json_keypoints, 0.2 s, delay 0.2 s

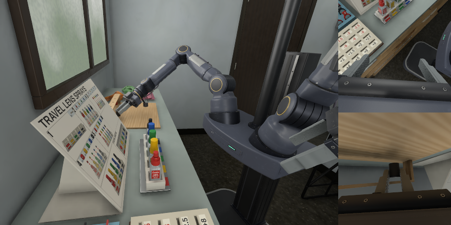R 578 -387 59, 79 25 -56, -31 95 0, 23. L 336 351 234, 27 -52 -81, -89 -46 0, 110. Base. Camera 678 508 410, -38 -85 -37, -92 39 6
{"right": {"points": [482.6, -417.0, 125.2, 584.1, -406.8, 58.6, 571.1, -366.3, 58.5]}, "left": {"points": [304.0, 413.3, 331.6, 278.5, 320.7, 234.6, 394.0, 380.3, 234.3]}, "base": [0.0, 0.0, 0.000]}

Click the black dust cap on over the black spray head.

{"right": {"points": [452.5, -358.4, 177.4, 546.5, -320.8, 110.7, 528.9, -292.1, 110.6]}, "left": {"points": [304.3, 413.7, 331.3, 278.8, 321.2, 234.3, 394.4, 380.7, 234.2]}, "base": [0.2, -0.1, 0.000]}
